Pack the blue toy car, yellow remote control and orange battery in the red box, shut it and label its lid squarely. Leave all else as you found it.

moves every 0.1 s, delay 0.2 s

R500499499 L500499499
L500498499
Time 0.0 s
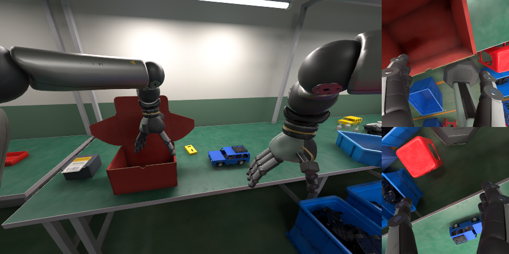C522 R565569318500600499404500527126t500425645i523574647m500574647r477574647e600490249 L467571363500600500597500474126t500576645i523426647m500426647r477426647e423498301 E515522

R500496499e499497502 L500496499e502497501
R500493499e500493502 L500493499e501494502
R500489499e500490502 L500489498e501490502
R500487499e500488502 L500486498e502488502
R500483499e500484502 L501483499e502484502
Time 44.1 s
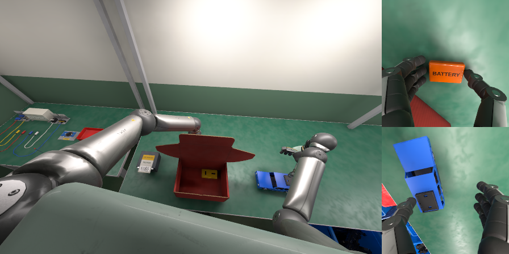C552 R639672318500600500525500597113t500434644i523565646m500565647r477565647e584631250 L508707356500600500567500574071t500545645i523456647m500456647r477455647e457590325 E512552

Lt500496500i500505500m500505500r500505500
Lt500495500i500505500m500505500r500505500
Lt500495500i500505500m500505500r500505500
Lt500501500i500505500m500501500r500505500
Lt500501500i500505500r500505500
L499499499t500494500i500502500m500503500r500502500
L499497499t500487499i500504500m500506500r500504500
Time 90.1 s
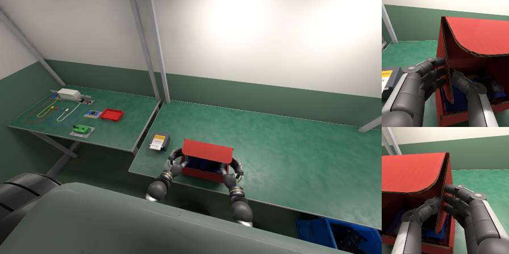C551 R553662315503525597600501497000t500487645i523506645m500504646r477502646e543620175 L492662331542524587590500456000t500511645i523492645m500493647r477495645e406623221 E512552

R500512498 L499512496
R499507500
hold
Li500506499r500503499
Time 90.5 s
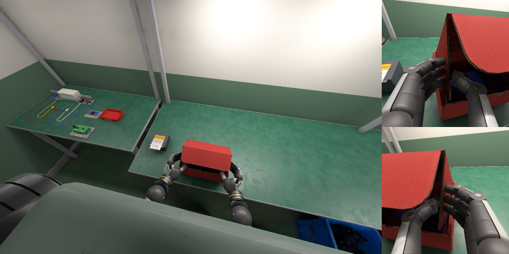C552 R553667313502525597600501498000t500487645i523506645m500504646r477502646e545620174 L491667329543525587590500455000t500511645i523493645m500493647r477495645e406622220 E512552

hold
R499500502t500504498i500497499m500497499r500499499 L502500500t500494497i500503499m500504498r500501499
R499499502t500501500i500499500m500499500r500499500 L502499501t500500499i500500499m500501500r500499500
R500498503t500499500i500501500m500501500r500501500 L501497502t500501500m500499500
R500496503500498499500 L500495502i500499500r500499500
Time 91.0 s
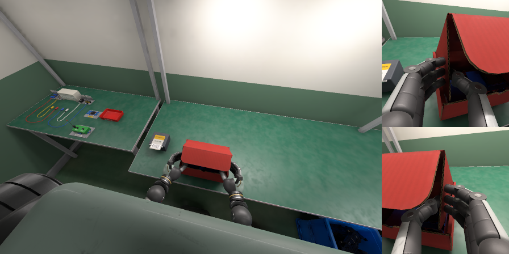C552 R553667313501526597600501498000t500486645i523506645m500504646r477502646e545620174 L491667329543525587589500455001t500511646i523492645m500493647r477495645e406622220 E512552

R501494502t500499500i500501500m500501500r500502500 L500494502t500501500m500499500r500498500
R501493501t500499500i500501500m500501500r500502500 L500493501i500499500m500499500
R500491496t500495500i500505500m500506500r500506500 L499491497500501500500t500505500i500495500m500495499r500495500
R498489491t500492500i500510501m500510499r500510500 L498489491t500507500i500489501m500490499r500491501
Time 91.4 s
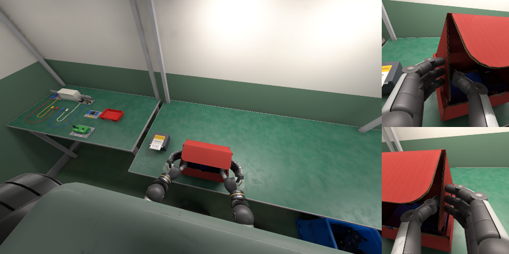C552 R554664314500526597600500500003t500485645i523508645m500506647r477504646e546620174 L491664329544526586589500455004t500513646i523490645m500491648r477493645e404622220 E512552

R495490483t500490500i500512501m500518499r500518500 L496490483t500510500i500487501m500486499r500488501
R493494473t500493500m500513500r500519500 L493493474t500508499m500490500r500489501e489486486
R493497467t500499500i500501501m500503501r500508501 L491496468t500500499i500499500m500500499r500498500e486482484
R493498467500499500500t500498500i500502501m500501501r500503501 L489497467500501501500t500501499i500499500m500501500r500498500
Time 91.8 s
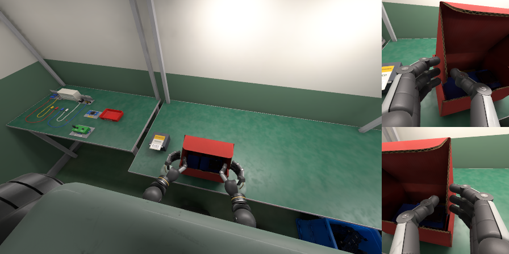C552 R552660306500526597600500500027t500476645i523519646m500521646r477520646e545614167 L489660322544526586589500454024t500521646i523478646m500479647r477482646e400617216 E512552

R495499474500495499500t500495500i500505500m500503500r500502500 L481493481501504503500t500504500i500496500m500497500r500496500
R500498487500489498500t500492500i500509500m500508500r500505500 L470488503501508507500t500508500i500492500m500492500r500492500
R506495498500484497500t500489500i500511500m500510500r500509500 L466484523500512510500t500511500i500490500m500489500r500489500
R510489504500482496500t500488500i500512500m500512500r500511500 L470483534499514511500t500512500i500489500m500489500r500488500
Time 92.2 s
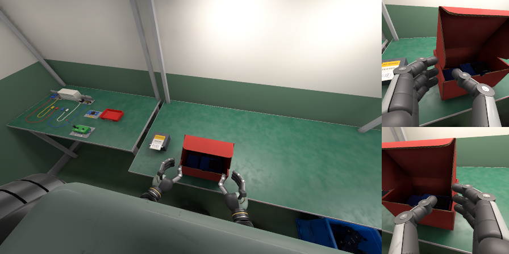C551 R550659296492526596600498509034t500472645i523524647m500524647r477525647e551607160 L480657315548527583586505449029t500524645i523475646m500477647r477477646e388606217 E512552

R513483507500482496500t500488500i500512500m500512500r500512500 L477486541500514511500t500512500i500488500m500488500r500488500
R516480507499482496500t500488500i500512500m500512500r500512500 L485490547500514511500t500512500i500488500m500488500r500488500
R517477509499482496500t500488500i500511500m500511500r500511500 L495495549499514512500t500513500i500488500m500488500r500488500
R516476511499482496500t500492500 L504500551499514512500t500513500i500488500m500488500r500488500
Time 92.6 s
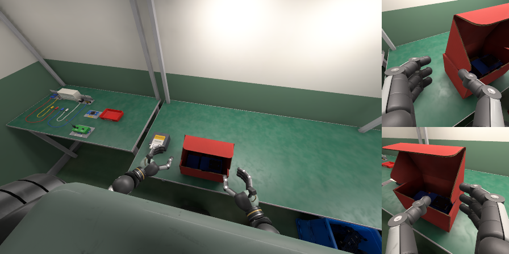C552 R554653297469528591593493535061t500459645i523538647m500538647r477538647e576609161 L470652331559537571571518432056t500537645i523461647m500463647r477463646e371592239 E512552

R515475514499482496500t500497500 L510506551499513512500t500513500i500488500m500488500r500489500e509515543
R512474516499482495500 L515509549499513512500t500513500i500488500m500488500r500489500e522533535
R507472519499482494500 L519510547498513512500t500513500i500489500m500489500r500489500e534543534
R502471521498483494500 L522509544498513511500t500513500i500489500m500489500r500488500e538538542
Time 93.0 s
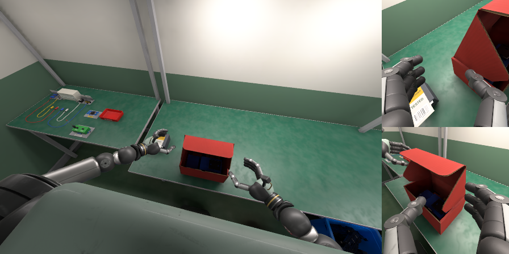C552 R560642303447532579580487559074t500453645i523545647m500545647r477545647e603608172 L473654353564549559552528419085t500552645i523447647m500449647r477449647e374598258 E512552

R498470523498484493500 L524509543498513511500t500511500i500489500m500489500r500488500e538525553
R493472523498486492500 L524510540497512511500t500512500i500489500m500489500r500488500
R488472523498487492500 L525509537497512511500t500510500m500489500r500490500
R483476519497488492500 L525509531498511510500t500509500i500494500m500493500
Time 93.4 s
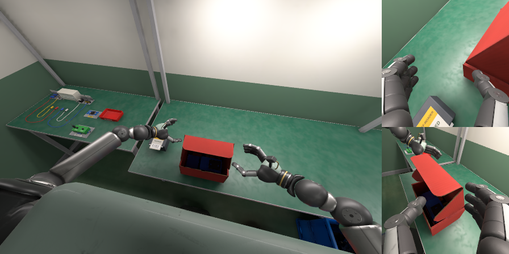C552 R559630313434541563562482576074t500453645i523545647m500545647r477545647e624605195 L483659372565562545531532411113t500565646i523432647m500435647r477434647e390610279 E512552

R480479516497489492500e514500561 L525508526498510510500t500505500m500495500r500495500
R476481515498489491500e505504564 L528509521498510510500t500504500i500498500
R471483515498489490500e499503569 L531510517498510509500
R468486515497489490500 L533512513497510509500t500502499
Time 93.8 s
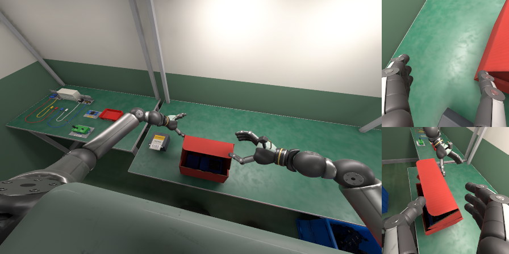C552 R550621321431552550546479586074t500453645i523545647m500545647r477545647e631605221 L494663384561573532511532406126t500574646i523426647m500426647r477426647e407610299 E512552

R468489514497490491500e494492567 L538515506497510510500
R471491511498492492500e496483557 L543518497497510511500
R482494506499495495500e498486536 L540516491498509510500
L531512489499507508500
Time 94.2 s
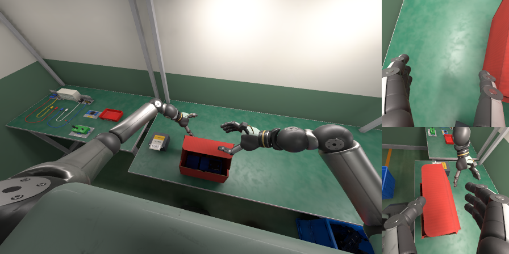C552 R537617327432563538530477593074t500453645i523545647m500545647r477545647e629601249 L511671386553582519492527404126t500576645i523426647m500426647r477426647e427606312 E512552

L518507491500505505500
L506501496
L500499499500500500500
R498499500
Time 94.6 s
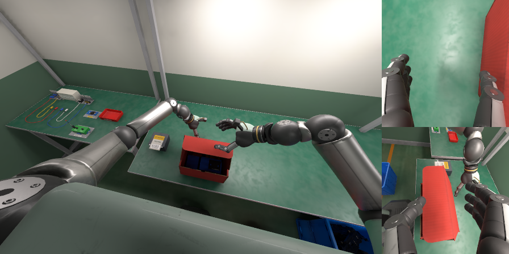C552 R535617327432564536528477593074t500453645i523545647m500545647r477545647e628600252 L519675384548587515482526405126t500576645i523426647m500426647r477426647e436604316 E512552

hold
hold
hold
L498499499
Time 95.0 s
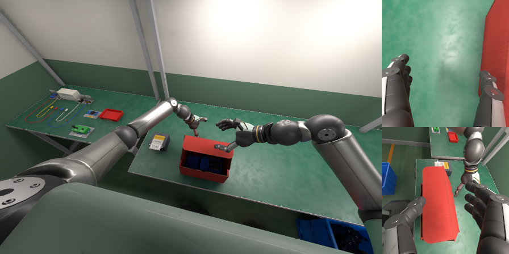C552 R536616327432564536529477593074t500453645i523545647m500545647r477545647e628600252 L520675384548587514483525405126t500576645i523426647m500426647r477426647e437604316 E512552

L498499499
hold
hold
R495505502 L501504498
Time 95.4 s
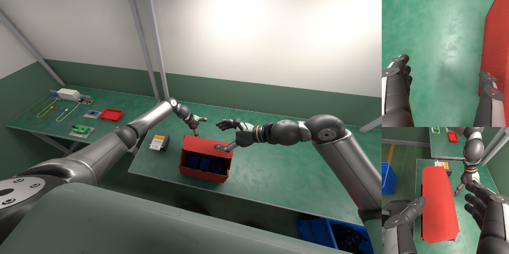C552 R536616327432564536529477593074t500453645i523545647m500545647r477545647e628600252 L519675384548587514483525405126t500576645i523426647m500426647r477426647e437604316 E512552

R489511505 L503508497500499500500
R484516507499500500500 L505513495
R483519509499501500500 L506515495500499500500
R481520510499501500500 L506516495
